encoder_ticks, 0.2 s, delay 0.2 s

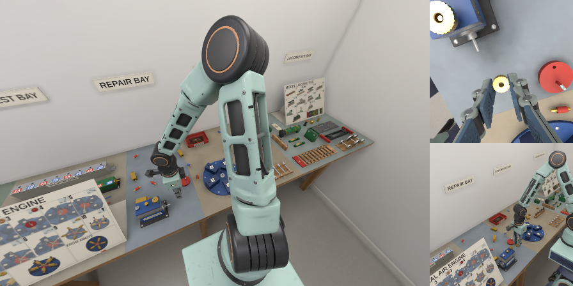R joints 17 32 47 134 -48 32 -17, 345 142 77, 1 0 -100, 100 -8 1, 22. Torso joints 425. Base. Camera -5 104 714, 65 -27 -71, -38 -92 0
2240,2415,2578,3568,1502,2408,1854,22,425,0,0,2048

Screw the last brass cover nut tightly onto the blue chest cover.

2416,2364,2843,3517,1635,2582,1512,15,426,0,0,2048
